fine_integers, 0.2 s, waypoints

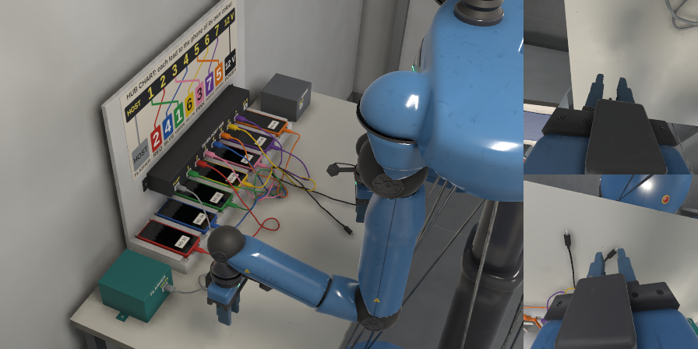R 223 -201 855, 0 0 -100, -36 93 0, 26. L 370 263 892, 0 0 -100, 1 -100 0, 27. Base. Camera -89 1055 2106, 33 -68 -66, -90 -44 1
22260,-20078,85517,-5805,30871,30,2625,37017,26262,89246,31383,103,46,2675,0,0,0

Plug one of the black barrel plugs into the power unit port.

22275,-20054,85515,-5831,30870,24,2625,37027,26273,89241,31382,103,44,2675,-1,-879,-1
